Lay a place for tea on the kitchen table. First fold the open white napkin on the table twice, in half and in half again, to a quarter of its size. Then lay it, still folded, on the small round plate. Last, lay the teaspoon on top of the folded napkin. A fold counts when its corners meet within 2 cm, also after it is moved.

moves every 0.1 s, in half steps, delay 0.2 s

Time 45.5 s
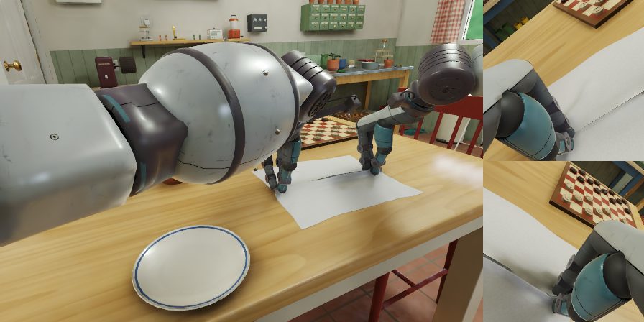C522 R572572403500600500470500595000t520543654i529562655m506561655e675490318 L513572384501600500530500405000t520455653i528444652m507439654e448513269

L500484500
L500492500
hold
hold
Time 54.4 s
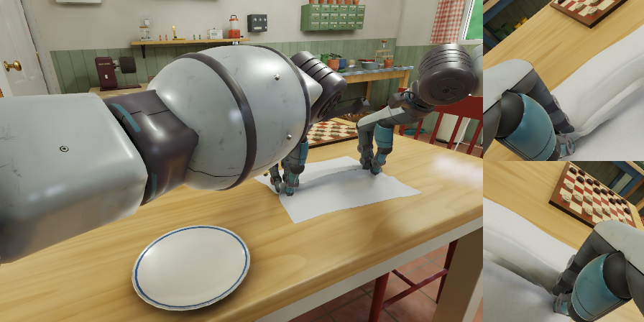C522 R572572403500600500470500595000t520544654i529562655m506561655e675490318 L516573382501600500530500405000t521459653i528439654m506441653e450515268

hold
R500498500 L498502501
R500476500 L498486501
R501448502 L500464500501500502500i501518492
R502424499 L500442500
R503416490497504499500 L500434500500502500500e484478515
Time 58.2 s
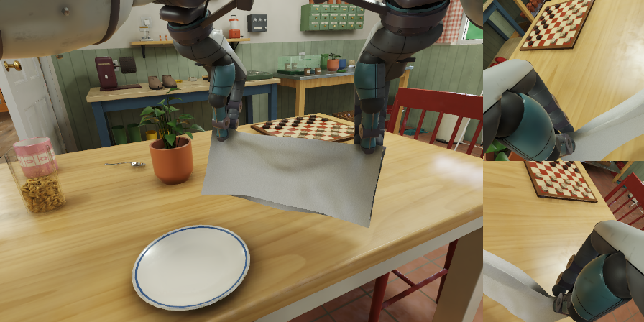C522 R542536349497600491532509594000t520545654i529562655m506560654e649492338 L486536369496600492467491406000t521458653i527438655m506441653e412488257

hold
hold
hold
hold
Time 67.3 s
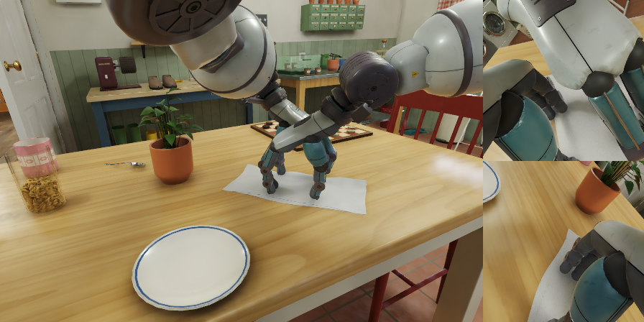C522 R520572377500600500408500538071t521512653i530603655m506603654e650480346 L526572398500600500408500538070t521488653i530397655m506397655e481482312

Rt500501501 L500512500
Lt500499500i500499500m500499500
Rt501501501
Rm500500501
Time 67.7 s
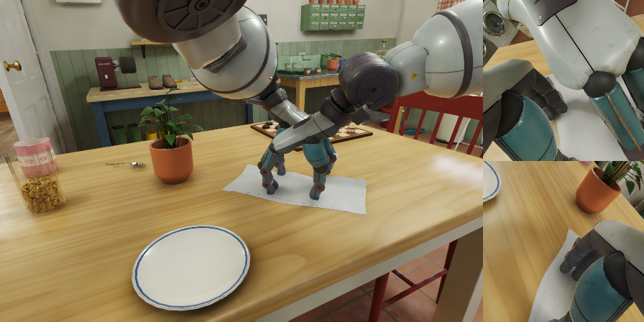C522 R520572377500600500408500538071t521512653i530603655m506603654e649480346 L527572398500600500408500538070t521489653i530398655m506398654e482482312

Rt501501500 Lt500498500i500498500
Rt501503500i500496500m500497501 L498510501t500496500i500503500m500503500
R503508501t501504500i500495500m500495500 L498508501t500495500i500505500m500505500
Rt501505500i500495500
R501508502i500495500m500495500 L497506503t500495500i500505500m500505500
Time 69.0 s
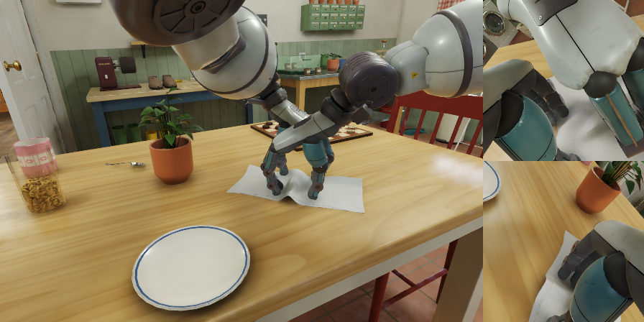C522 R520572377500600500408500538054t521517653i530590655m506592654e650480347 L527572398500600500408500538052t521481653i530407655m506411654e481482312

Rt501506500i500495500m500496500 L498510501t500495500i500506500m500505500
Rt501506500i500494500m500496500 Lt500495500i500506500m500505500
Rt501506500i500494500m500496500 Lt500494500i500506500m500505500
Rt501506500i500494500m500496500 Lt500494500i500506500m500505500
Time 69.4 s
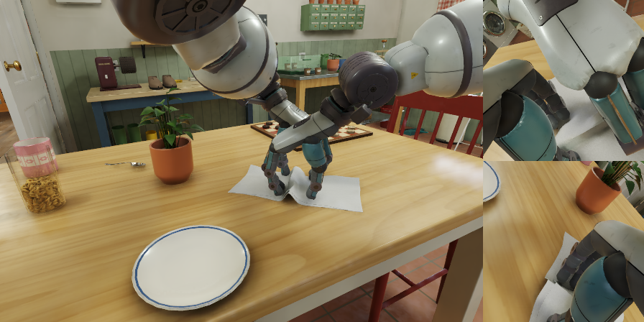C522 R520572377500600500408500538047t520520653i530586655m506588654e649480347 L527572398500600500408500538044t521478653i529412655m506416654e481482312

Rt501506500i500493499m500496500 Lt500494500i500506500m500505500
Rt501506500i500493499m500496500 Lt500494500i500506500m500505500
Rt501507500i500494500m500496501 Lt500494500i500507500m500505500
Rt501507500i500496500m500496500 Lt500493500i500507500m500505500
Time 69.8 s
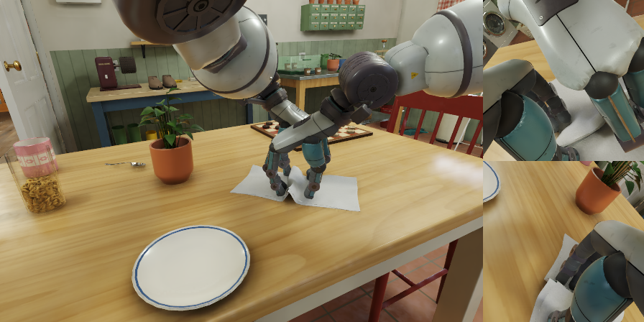C522 R519572377500600500408500538038t520523653i530580655m506583654e649480347 L527572398500600500408500539033t521473654i529417655m506422654e481482312

R499508503t501507500i500496500m500495500 L496510501t500493499i500507499m500505500
Rt501508500i500494500m500495500 L496510501501500502500t500493499i500508499m500505500
Rt501508500m500495500 Lt500494500i500507500m500505500
Rt501509500i500495500m500495500 L496508501i500505500m500505500
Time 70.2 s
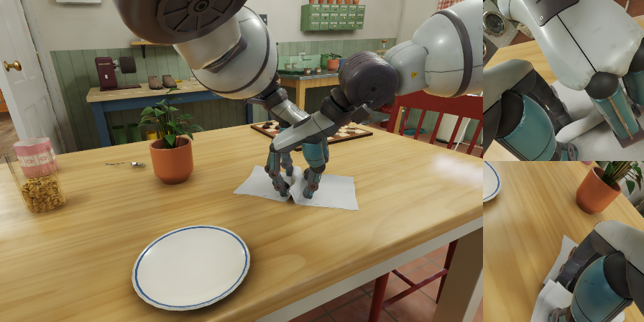C522 R520572377501600500408501538027t520527654i530573655m506577654e649480347 L527572398500600500408500539018t521465653i530425655m506429654e481482312

Rt501509500i500494500m500495500 Lt500496500i500501500m500505500
Rt501509499i500494500m500495500 Lt500494500m500505500
Rt501510499i500494499m500495500 L496510501t500493500m500505500
Rt501510499i500494499m500495500 Li500499500
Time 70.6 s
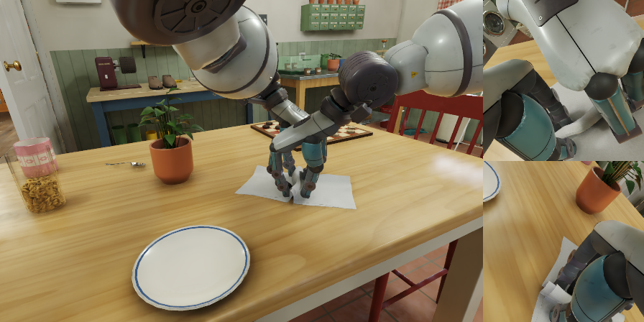C522 R520572377501600500408501538017t520533654i530568655m506572655e649480347 L527572398500600500408500539009t521461654i529430655m506434655e481482312

Rm500495500 Lt501493498i500504499m500503499
R500510500t501508500m500494500 Lt501483495i500511497m501506497
Rt501509499m500494499 Lt502475491i500517494m501509495
Rt502511497i500495498m500497498 L498510501t503472489i499518493m501510495
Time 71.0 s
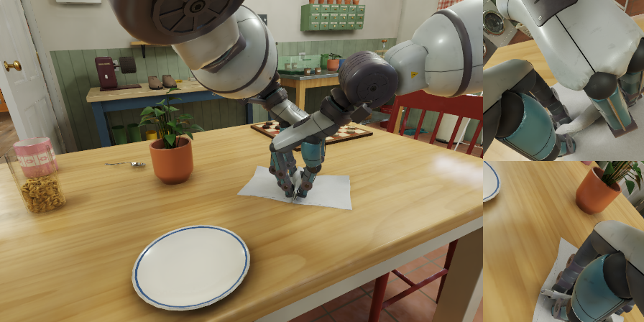C522 R520572377500600500408500538005t520539654i530562655m506565655e649480347 L527572398500600500408499539003t522457654i530430655m505437655e481482312

Rt503522494i499489496m501494497
R500510500t504530490i499483493m501492496
R500508500t504532488i499482492m501491495
Rt504531489
hold
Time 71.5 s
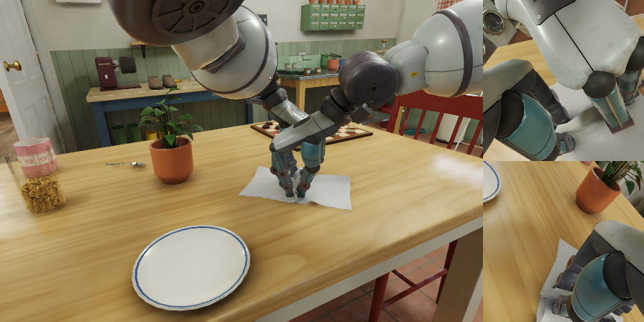C522 R520572377500600500408500538000t520542654i529561654m506563655e650480347 L526572398500600500408499539000t522455653i529432654m505438654e481482312

Rm501491496
Rt505530489
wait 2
R503488501 L500490500e485492500
R503466501 L500466500e466482501
R499438503 L499438503e454468503
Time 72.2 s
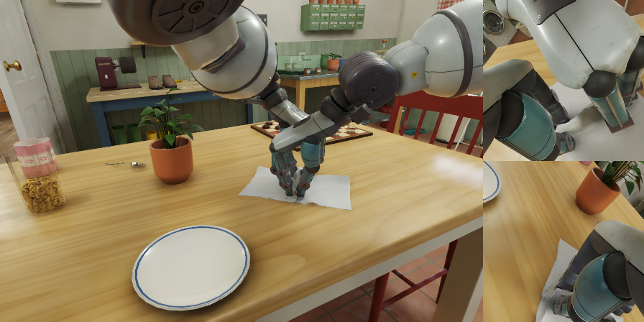C522 R520572377500600500408500538000t519542654i526562654m506562655e650479347 L526572398500600500408500539000t522455653i529432654m505438654e479482312

R500424500498502501500 L499424503e454458508
R502420506 L500420504e463456510
R502420514499500503500 L501420513500500500500e479456513
R502422525502500506500 L502422525501500504500e496456517
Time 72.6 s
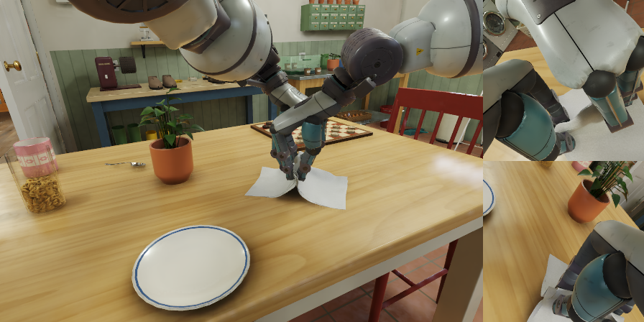C522 R520561378500600500408500539000t519542654i526562654m506562654e653475348 L526561399499600501408499539000t522455653i528432654m505438655e471476312

R502430532502500506500 L502430532500500506500e511456522
R502446527500500506500 L504446526500500506500
R502458521 L501460519
R500478511501500502500 L502480510501500502500
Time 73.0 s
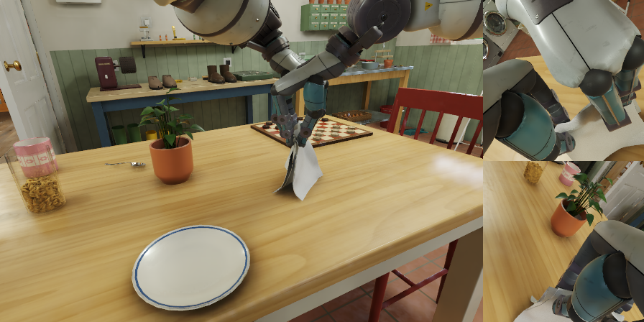C522 R520542383496600501408496539000t519542654i526562654m506562654e656466350 L526542404496600502408495538000t522455653i528433654m505438655e470464317

L500494504
R499504498
L500502500
hold
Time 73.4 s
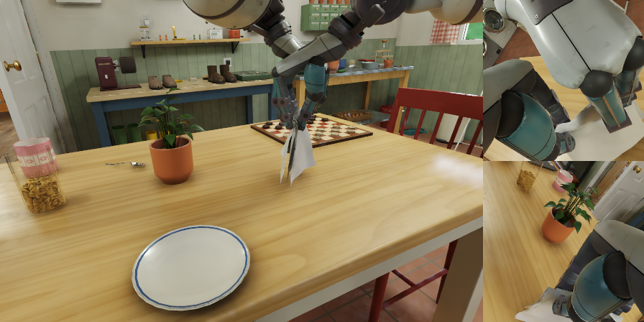C522 R520538385494600502408494539000t519542654i526562654m506562654e657464350 L526538406494600502408494538000t522455653i528433654m505438655e471463318

hold
R501504497 L501504497
hold
hold
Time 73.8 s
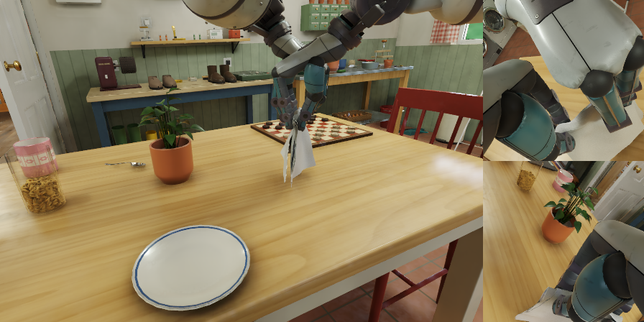C522 R520538385494600502408494539000t519542654i526562654m506562654e657464350 L527538406494600502408494538000t522455653i528433654m505438655e471463318

R500502500
hold
hold
hold
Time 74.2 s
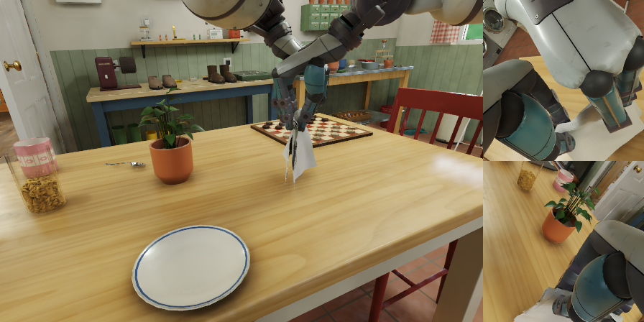C522 R520538385494600502408494539000t519542654i526562654m506562654e657465350 L527538406494600502408494538000t522455653i528433654m505438655e470463318

hold
hold
hold
hold
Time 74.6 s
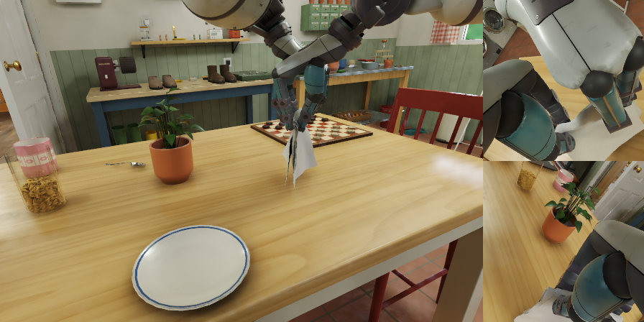C522 R520538385494600502408494539000t519542654i526562654m506562654e657465350 L527538406494600502408494538000t522455653i528433654m505438655e470463318

hold
hold
hold
R508510499503500507500 L510508498503500507500
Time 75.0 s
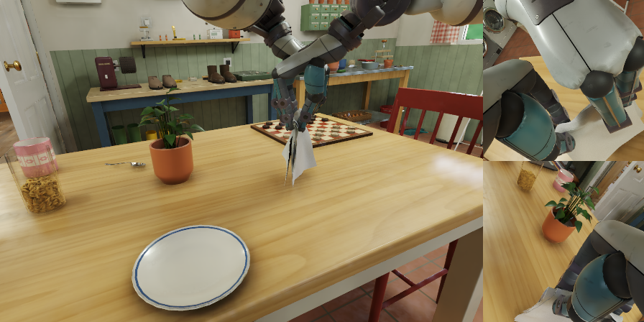C522 R520538385494600502408494539000t519542654i526562654m506562654e657465350 L527538406494600502408494538000t522455653i528433654m505438655e470463318

R518518497506500515500 L520518496506500515500
R535528495509500522500 L533526495509500522500
R545530493512500525500 L545528493510500524500
R558534483511500522500 L558532483508502520500
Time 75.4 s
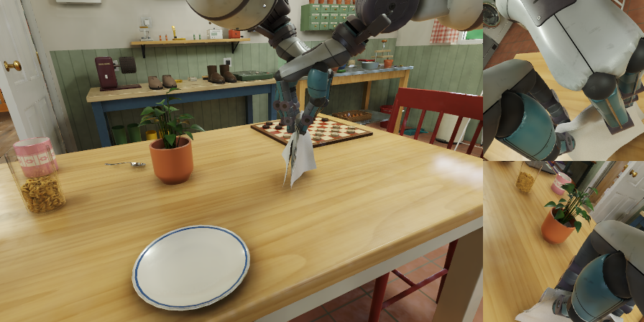C522 R521540385489599504408489539000t519542654i526562654m506562654e660465347 L528541406489599504408488538000t522455653i528433654m505438655e471463318

R566534476506500515500 L568532475506502515500e526504505
R569532472504500509500 L569530472506500509500e525506503
R567530473502500506500 L567526473504500505500e526510500
R564532472 L565530474e530518501
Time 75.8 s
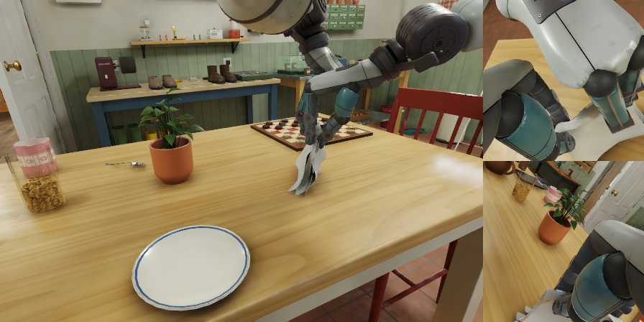C522 R534547381474596511412472537000t519542654i526561654m506562654e676466334 L541548402474596511412471538000t522455653i528433654m505438654e477464319

R565536474499500503500 L562536473501500502500e530520501
R562538477 L559538476
R558540477 L558538477
R553544477 L554542478
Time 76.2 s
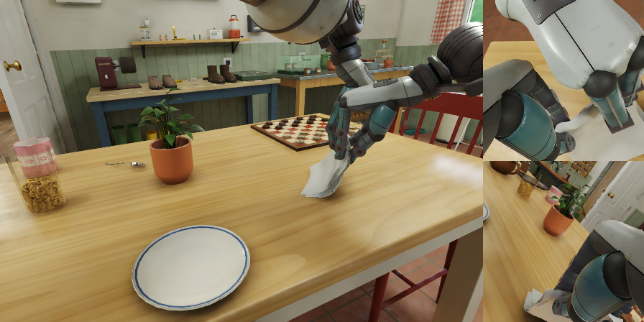C522 R548554375471595512412469537000t519542654i526561654m506562654e685463326 L555555396471595512413469537000t522455653i528433654m505438654e484467319

R552544479 L552542479e539534491
R550542480 L549540478e540542486
R546538481 L548540479e538536487
R543534483 L541534484e534522493
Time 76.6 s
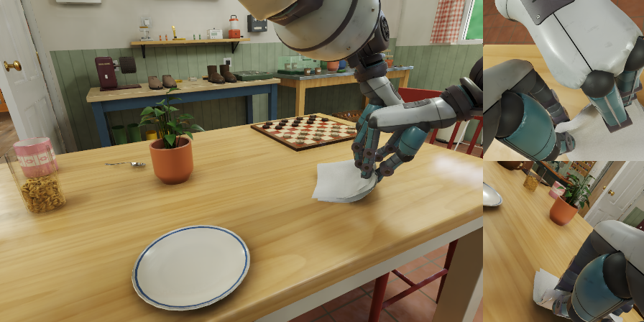C522 R558562371471595512412469537000t519542654i526561654m506562654e689463321 L565562392471595512412469537000t522455653i528433654m505438654e491472318

R533526487 L535524486
R519514493 L519514493
R505506496
hold
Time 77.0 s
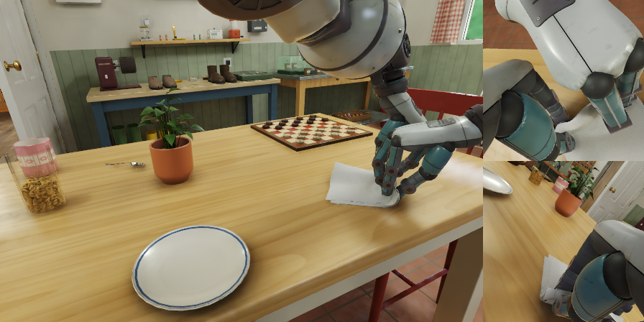C522 R567569367471595512412469537000t519542654i526561654m506562654e693463316 L574569388471595512413469537000t522455653i528433654m505438654e498478316

hold
R500500500
hold
hold
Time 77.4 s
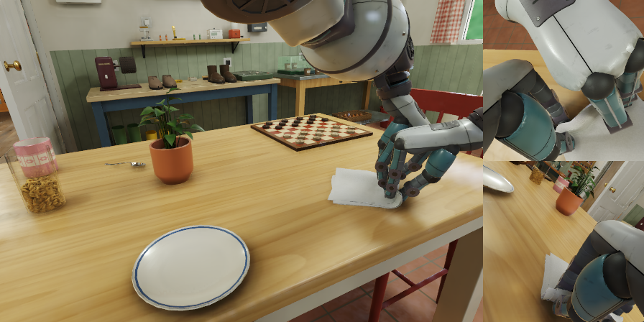C522 R568570367471595512412469537000t519542654i526561654m506562654e693463316 L575570388471595512413469537000t522455653i528433654m505438654e499478316

L499498503
hold
hold
hold
R496478500501500497500 L495476498499500496500
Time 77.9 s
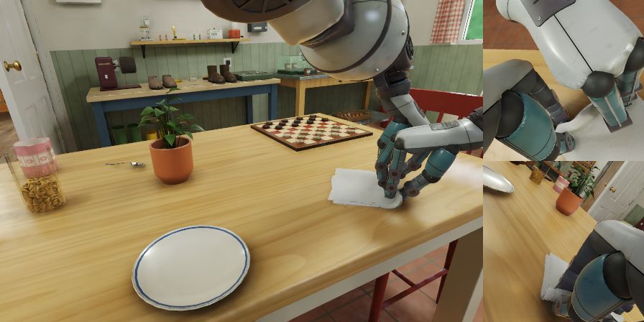C522 R568570367472595511412469537000t519542654i526561654m506562654e693463316 L575570388471595512412469537000t522455653i528432654m505438654e499478316

R490452497500500494500 L490450497497500493500
R483426496496500489500 L484424498496500489500
R483416494495500487500 L480414493492500486500e442474506
R480406493494498485500 L476402494491498484500
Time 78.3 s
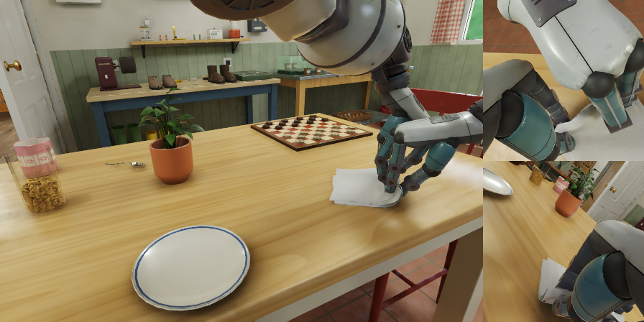C522 R567565367473596512412471537000t519542654i526561654m506562654e694460317 L574565388474596512412471537000t522455653i528433654m505438654e495477316

R477402490492498486500 L471400492492498486500
R462406485492498486500 L455408486492498486500
R442420478495496487500 L433422479493496488500e406476486
R422444471496492491500 L413450472496494491500e392476477
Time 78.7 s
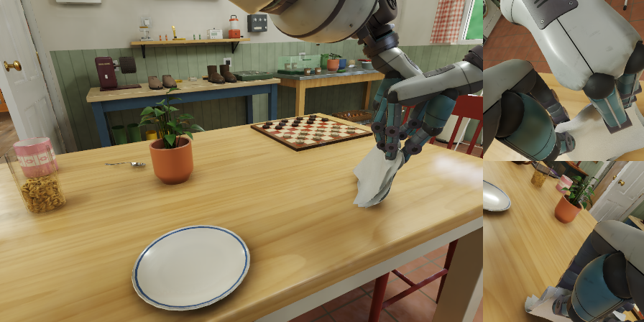C522 R562543365485599507409483538000t519542654i526562654m506562654e694447322 L569542386485599506409484538000t522455653i528433654m505438654e477471316

R409468467498492494500 L401474469499492496500e392486466
R403488462499492498500 L397494464497490499500e398502455
R401496462500492500500 L395498464497490499500e403504451
R403498462501490502500 L395498464497492499500e407500447
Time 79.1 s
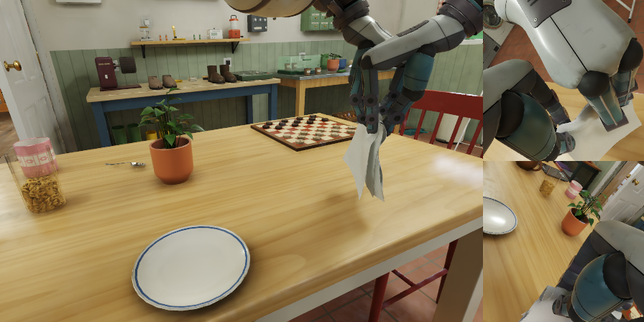C522 R548533360490599504407490534000t519542654i526562654m506562654e687453329 L553533381490599505407489534000t522455653i528433654m505438654e460468312

R403500462501490502500 L394500463498492501500e413500444
R403498462500492500500 L397500464498492501500e417500443
R403498462500492500500 L397502464498490501500e422498441
R403500462500490500500 L397502464498490501500e425496437
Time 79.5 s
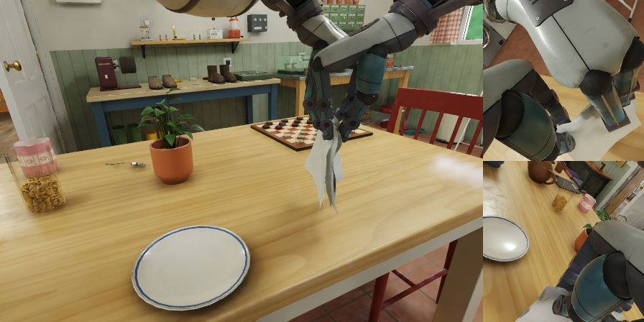C522 R524533350490599503404489527000t519542654i526562654m506562654e667469341 L528532372490599503404489527000t522455653i528433654m505438654e434468297

R403498462501490502500 L397498464498492501500e429492436
R404500461500492500500 L399502463498492501500e435494434
R404500461500492500500 L399502463500492500500e436492433
R403498462501490502500 L400500465500492500500e440490431
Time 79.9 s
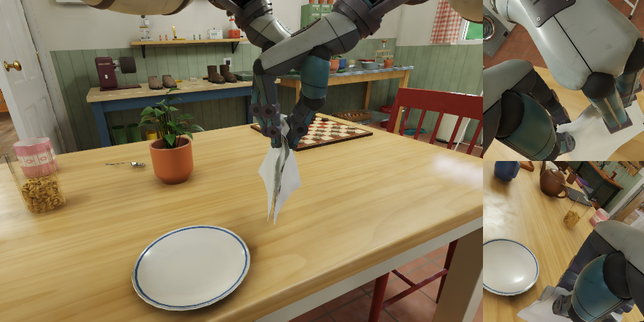C522 R503533342490599502403489520000t519542654i526562654m506562654e646480348 L506533364490599502403489521000t522455653i528433654m505438654e419467283

R403500462501490502500 L399500463497490499500e446490431
R403498462500492500500 L398500466498490501500e450488430
R403498462500492500500 L398498466498492501500e453486431
R404502459500492500500 L399502463498492501500e457488431
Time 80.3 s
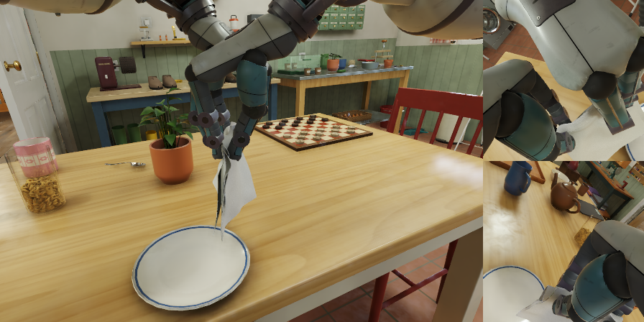C522 R482532334489599502401489513000t519542654i526562654m506562654e623486353 L484532356490599502402490514000t522455653i528433654m505438655e406465268

R404500461501490502500e398524498 L399500463500492500500e459486430
R403496463501490502500 L400498465500492500500e464484431
R404500461501492502500 L399502463498490501500e468486435
R404500459501492502500e400498497 L399502463498490501500e470484437
